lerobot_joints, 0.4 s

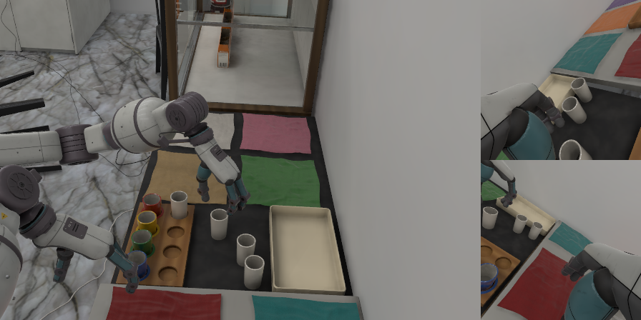R joints 136 36 -81 126 68 -97 87, 636 -9 188, 0 0 -100, 100 0 0, 119, tips 21 -14 152, 30 130 154, 6 130 155. L joints 96 45 -33 90 67 -85 -2, 862 311 124, -1 -1 -100, -87 50 0, 63, tips 21 -17 153, 30 -99 155, 6 -100 154. Torso joints 285. Base. Camera 903 -613 927, 1 81 -58, 100 3 5
{"right_j1.pos": 135.8, "right_j2.pos": 36.5, "right_j3.pos": -81.1, "right_j4.pos": 126.4, "right_j5.pos": 68.0, "right_j6.pos": -96.5, "right_j7.pos": 86.9, "right_grip.pos": 100, "right_thumb_x.pos": 21.3, "right_thumb_y.pos": -13.5, "right_thumb_z.pos": 151.9, "right_index_x.pos": 30.0, "right_index_y.pos": 129.6, "right_index_z.pos": 153.6, "right_middle_x.pos": 5.7, "right_middle_y.pos": 130.2, "right_middle_z.pos": 154.5, "left_j1.pos": 96.3, "left_j2.pos": 45.0, "left_j3.pos": -33.4, "left_j4.pos": 90.1, "left_j5.pos": 67.4, "left_j6.pos": -85.3, "left_j7.pos": -1.7, "left_grip.pos": 53, "left_thumb_x.pos": 21.2, "left_thumb_y.pos": -16.5, "left_thumb_z.pos": 153.2, "left_index_x.pos": 30.2, "left_index_y.pos": -99.4, "left_index_z.pos": 154.7, "left_middle_x.pos": 5.8, "left_middle_y.pos": -99.9, "left_middle_z.pos": 154.2, "t1.pos": 284.9, "forward.pos": 0.0, "left.pos": 0.0, "turn_left.pos": 0.0}

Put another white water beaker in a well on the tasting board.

{"right_j1.pos": 135.8, "right_j2.pos": 36.5, "right_j3.pos": -81.1, "right_j4.pos": 126.4, "right_j5.pos": 68.0, "right_j6.pos": -96.5, "right_j7.pos": 86.9, "right_grip.pos": 100, "right_thumb_x.pos": 21.2, "right_thumb_y.pos": -13.5, "right_thumb_z.pos": 151.9, "right_index_x.pos": 30.0, "right_index_y.pos": 129.5, "right_index_z.pos": 153.6, "right_middle_x.pos": 5.7, "right_middle_y.pos": 130.2, "right_middle_z.pos": 154.5, "left_j1.pos": 95.2, "left_j2.pos": 45.0, "left_j3.pos": -33.5, "left_j4.pos": 90.2, "left_j5.pos": 66.7, "left_j6.pos": -84.0, "left_j7.pos": -2.0, "left_grip.pos": 53, "left_thumb_x.pos": 21.3, "left_thumb_y.pos": -16.1, "left_thumb_z.pos": 153.2, "left_index_x.pos": 30.2, "left_index_y.pos": -99.6, "left_index_z.pos": 154.7, "left_middle_x.pos": 5.8, "left_middle_y.pos": -100.0, "left_middle_z.pos": 154.2, "t1.pos": 284.9, "forward.pos": 0.0, "left.pos": 0.0, "turn_left.pos": 0.0}
